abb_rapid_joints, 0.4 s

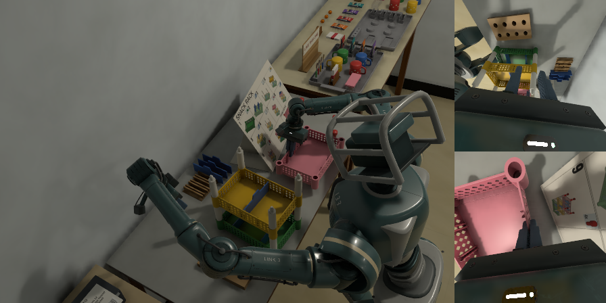R joints 68 68 -71 102 -86 81 -55, 444 -312 68, 2 26 -97, 100 -6 0, 3. L joints 109 35 -86 52 -63 109 -82, 548 245 320, -12 -35 -93, 95 -32 0, 34. Torso joints 264. Base. Camera -75 789 1291, 43 -57 -70, -85 -52 -10
T_ROB_R: MoveAbsJ [67.7,67.9,-71.2,101.6,-86.2,81.0,-55.4], vmax, fine, tool0;
T_ROB_R: g_MoveTo 2.7;
T_ROB_L: MoveAbsJ [108.7,34.7,-86.1,52.3,-63.3,109.4,-82.1], vmax, fine, tool0;
T_ROB_L: g_MoveTo 33.8;
Set_torso [263.8];
Set_base [0.0,0.0,0.0];

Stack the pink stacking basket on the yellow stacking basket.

T_ROB_R: MoveAbsJ [76.5,69.6,-65.2,105.5,-82.7,90.6,-34.4], vmax, fine, tool0;
T_ROB_R: g_MoveTo 0.3;
T_ROB_L: MoveAbsJ [108.7,34.8,-86.1,52.4,-63.3,109.4,-82.0], vmax, fine, tool0;
Set_base [0.1,0.0,0.0];
